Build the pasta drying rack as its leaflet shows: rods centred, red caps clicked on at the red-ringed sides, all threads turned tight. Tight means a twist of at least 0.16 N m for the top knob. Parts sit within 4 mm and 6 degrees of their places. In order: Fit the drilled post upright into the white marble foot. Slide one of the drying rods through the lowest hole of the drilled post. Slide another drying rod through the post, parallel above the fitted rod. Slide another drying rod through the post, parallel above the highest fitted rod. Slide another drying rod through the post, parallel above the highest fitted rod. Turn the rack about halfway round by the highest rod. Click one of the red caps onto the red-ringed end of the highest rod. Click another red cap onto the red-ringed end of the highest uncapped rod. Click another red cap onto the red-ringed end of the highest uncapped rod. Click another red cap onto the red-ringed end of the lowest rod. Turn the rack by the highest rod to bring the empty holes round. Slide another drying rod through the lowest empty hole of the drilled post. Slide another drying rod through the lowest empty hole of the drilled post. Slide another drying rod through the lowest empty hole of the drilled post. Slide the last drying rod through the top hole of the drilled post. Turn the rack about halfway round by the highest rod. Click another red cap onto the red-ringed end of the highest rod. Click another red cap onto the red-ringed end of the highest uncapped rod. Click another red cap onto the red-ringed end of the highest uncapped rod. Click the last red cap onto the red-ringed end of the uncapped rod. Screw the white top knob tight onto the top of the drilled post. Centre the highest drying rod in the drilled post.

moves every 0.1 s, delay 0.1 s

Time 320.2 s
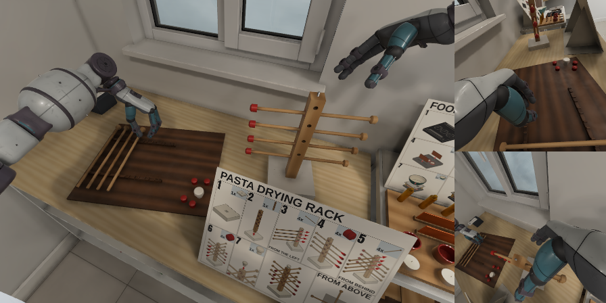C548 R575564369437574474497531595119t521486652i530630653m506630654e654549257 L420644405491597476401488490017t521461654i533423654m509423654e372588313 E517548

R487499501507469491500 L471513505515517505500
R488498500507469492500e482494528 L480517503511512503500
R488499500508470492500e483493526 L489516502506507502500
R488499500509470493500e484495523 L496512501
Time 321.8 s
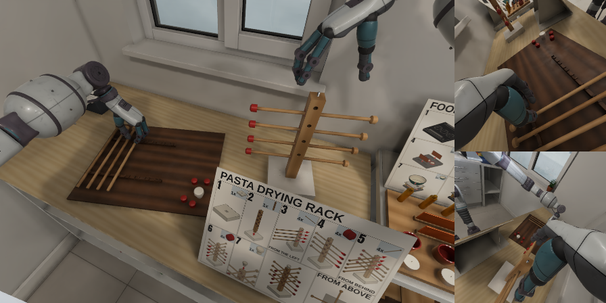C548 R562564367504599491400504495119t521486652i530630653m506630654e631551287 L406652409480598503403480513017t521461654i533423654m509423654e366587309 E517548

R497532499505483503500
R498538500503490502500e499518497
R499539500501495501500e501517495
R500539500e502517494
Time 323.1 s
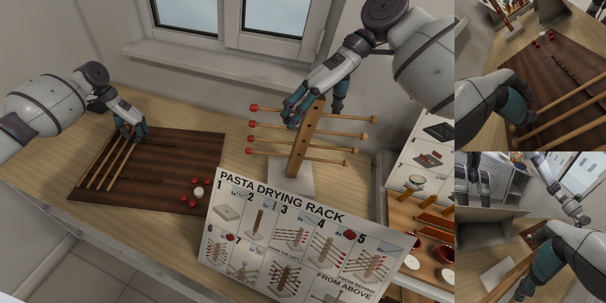C548 R560593367500600500405500469119t521486652i530630653m506630654e630566285 L406652409480598503403480513017t521461654i533423654m509423654e366587309 E517548

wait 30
R499500500500507500500 L496512499500500501500
R498500500501514500500 L493524498
R498500500501522501500 L494529497
R498499500501526501500e518502479 L498522499500499501500t500497499m500502500
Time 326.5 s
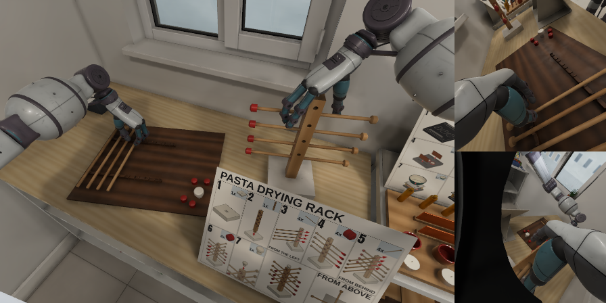C548 R559593367501600500403501477119t521486652i530630653m506630654e631567283 L405657408480598503403479513017t521461654i533423654m509423654e367588308 E517548

R498500500501529501500 L500512500t500494499i500504500m500505500
R497500499501530501500 Lt500494500
R497500500501531501500t509501501 Lm500505500
R498500501500533501500t514502502m495499500e518498478 Lt500502500i500504500m500505500
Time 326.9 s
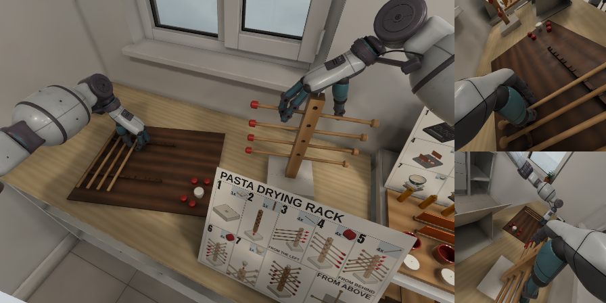C548 R558593367500600501401500513119t511485650i530630653m511631654e637568275 L404663408479598502403478512009t521457653i533426654m509427654e368590308 E517548

R498500502501533501500t514502502m495499500 L500500500m500501500
R499500501501533500500t515502502 Li500504500
R498500501501533500500t515501502m494499501 Li500504500
R498500501501533501500m493499500 Lt500497500i500501500m500502500
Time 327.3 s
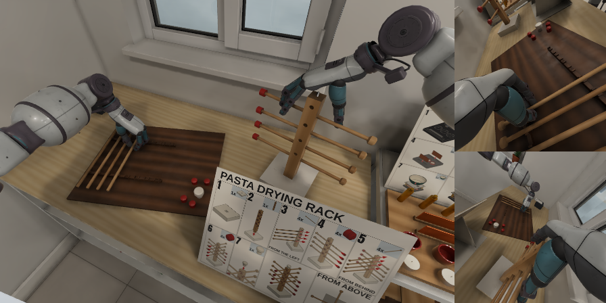C548 R557593368500600500414500551119t517485651i530630653m510631654e643567269 L404663408479598503403479513009t521459653i534430654m509429655e368590308 E517548

R498500502501533501500t513502501 Lt501491498i499502499m500505498
R499500502501533500500m493499500e504495495 Lt501486496i499505497m499507497
R499500503501534500500t510503501m493498500 Lt501485495i499507497m499507496
R498499503501534500500t509503501 Lm499508497
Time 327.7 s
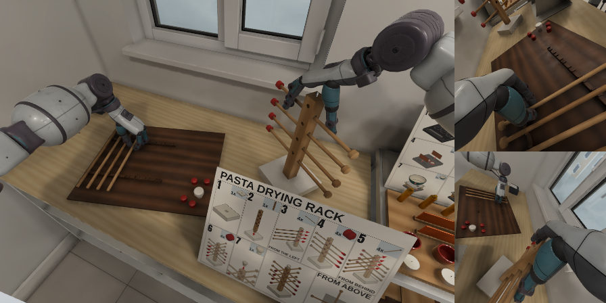C548 R557593368500600500442500581119t523486652i530630653m507631654e645566266 L404663408479598503403479512005t522456653i533430654m509430654e368590308 E517548

R498500502501533500500t509502501
R499499502501533500500 Li498507498
R500499503501533500500t507502501m496499501e490500515
R500499503500533500500t507502501
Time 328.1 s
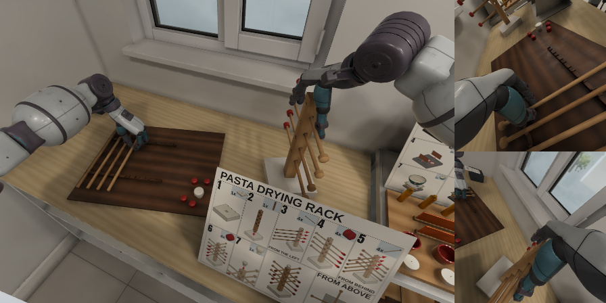C548 R556593369500600500479500598119t524486652i530630653m505630654e644566268 L404663408479598503403478513005t521456653i534431654m509431654e368590308 E517548

R499500503500532499500t506502501m497500500
R500500502500530499500t506502501
R500500502500524499500
R500500501500518499500t506503501
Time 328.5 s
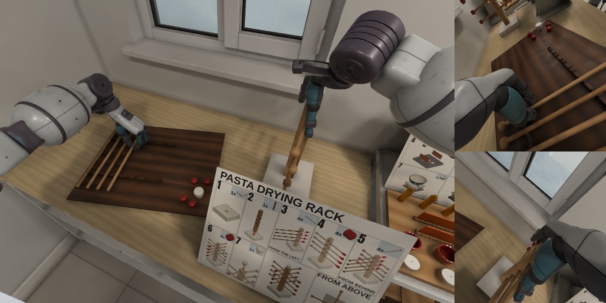C548 R556593370499600500519500598119t523486652i530630653m505630655e639567274 L404662408479598503403478513005t521456653i533431654m509431655e368590308 E517548

R500500501500511499500t506503501m497499500
hold
R500499500500504499500t506502501m498499500
hold
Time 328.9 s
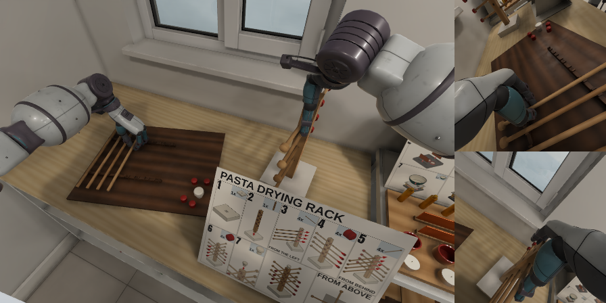C548 R556593371500600500532500595119t522486652i530630653m505631655e636567277 L404663408479598503403478513005t521456653i533431654m509431655e368590308 E517548

hold
Rt507502501
R500500500501500500500e502496499 L500492500
R501500500501494500500 L500478500
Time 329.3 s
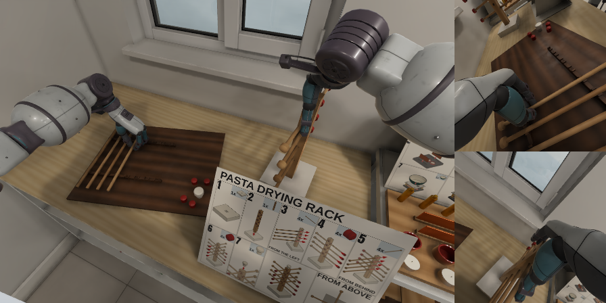C548 R556593370500600500532500595119t521486652i530630653m506631655e636567277 L404662408479598503403479513005t521456653i533431654m509431655e368590308 E517548

R501489499500491500500 L509464501500497500500
R501471499500493500500m499499500 L525458501500491500500
R500453500500497500500 L543461502500485500500
R500447500t496499500m502500500e498472510 L553468503500480500500e504497506
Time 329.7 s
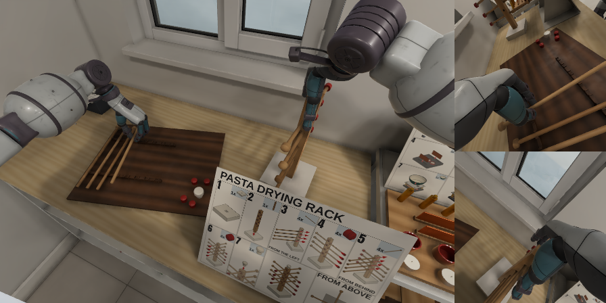C548 R556586370500600500522499598119t528488653i530630653m503630655e638564276 L411648409478598501403478505005t521456653i533431654m509431654e366587308 E517548

R505449499500498500500t494499499 L559474504500478500500e509500509
R516454496500495500500t494499499m502501500 L562477505500478499500e512503511
R533469490500491500500 L563480503500477499500
R549485485500486500500 L564481503500477500500
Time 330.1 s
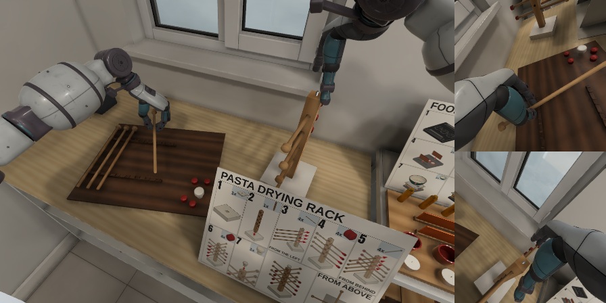C548 R560566369501600500517500599119t522486652i530630653m505630655e640553277 L435638410479598495405478476005t521456653i533431654m509431654e369586311 E517548

R559496482500483501500 L564482504501477500500
R563500481500482501500e534502442 L565484504501477500500
R562501482499482501500e530500443 L564488504501477500500
R561500482500482500500e525499446 L564490504501476499500
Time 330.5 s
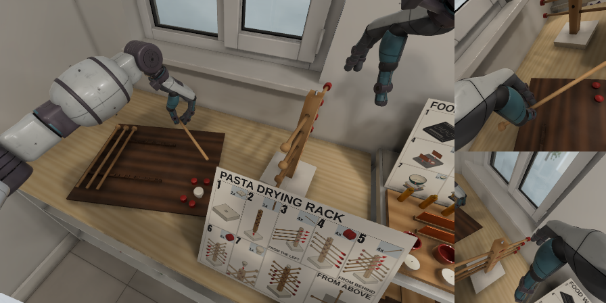C548 R583564362501600501494499600119t521486652i530630653m506630655e652553259 L460632411481597488418478447005t521456653i533431654m509431654e378590318 E517548

R559502483500482501500e520500451 L563493503501477499500
R556501484500483501500e516499457 L562495503500478500500
R547500486499486501500 L556496500500482500500
R535500490499490500500 L545498495501487500500
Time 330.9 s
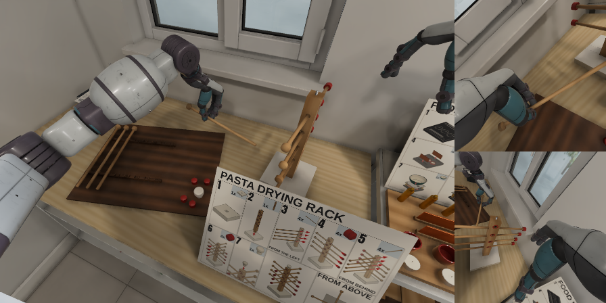C548 R605564355500600501469499595119t521486652i530630653m506630655e661553239 L485629412485598483439478424005t521456653i533431654m509431654e394594326 E517548

R520501494500494500500 L534500490501493500500
L528500487501497500500
L524500486500499500500
L522500486
